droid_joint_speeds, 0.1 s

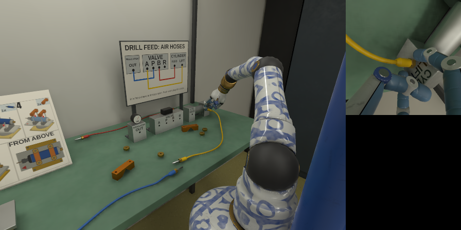R joints 61 52 29 61 -1 50 -46, 591 -433 901, 50 1 -86, 86 -1 50, 37, tips 0 29 102, 22 12 147, -22 12 146. Torso joints 442. Base. Camera -73 411 1277, 72 -59 -36, -64 -77 -1

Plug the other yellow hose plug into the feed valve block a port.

[0.15, -0.31, 0.06, 0.21, 0.07, 0.11, -0.02, 0.75, 0.000, 0.000, 0.000, 0.000, 0.000, 0.000, 0.000, 0.000, 0.000, 0.001, 0.000, 0.000, 0.00]
